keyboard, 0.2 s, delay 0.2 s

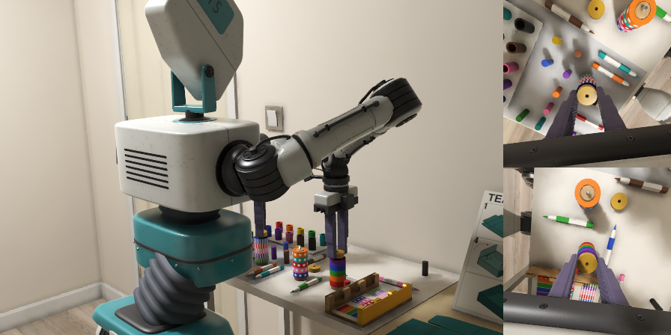R 203 515 1397, 0 100 0, 71 0 71, 35. L 6 514 1591, 0 100 0, -16 0 -99, 35. Base. Camera 618, -1 20 98, 100 4 0

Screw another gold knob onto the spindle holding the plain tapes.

R> z15 L> z13
